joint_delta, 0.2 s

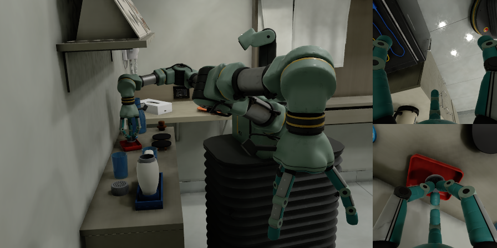R joints 120 65 -122 90 -110 104 82, 475 -461 60, 0 0 -100, 6 100 0, 7, tips 0 -9 146, 9 6 146, -13 8 146. L joints 119 20 73 83 21 123 118, 268 636 222, 0 0 -100, 0 -100 0, 142, tips 0 82 147, 71 -41 147, -71 -41 147. Torso joints 210. Base. Camera 579 1129 545, -22 -94 -27, -97 24 -4

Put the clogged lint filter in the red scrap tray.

R495499501500501495503493t500509495i487495493m515494492 B500500500
